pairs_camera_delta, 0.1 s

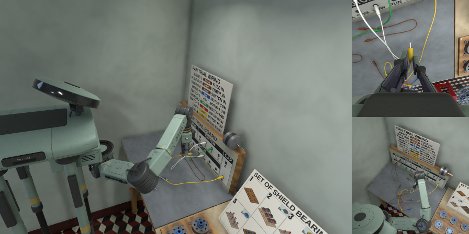R 55 192 1095, 6 87 49, 18 48 -86, 11. Base. Camera 867, 7 -89 -46

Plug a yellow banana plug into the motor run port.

position x=+29 y=+5 z=+3 rotation rx=+3.1 ry=-2.9 rz=-1.6 grip=-11 | base forward=+0 left=+0 turn_left=+0.0
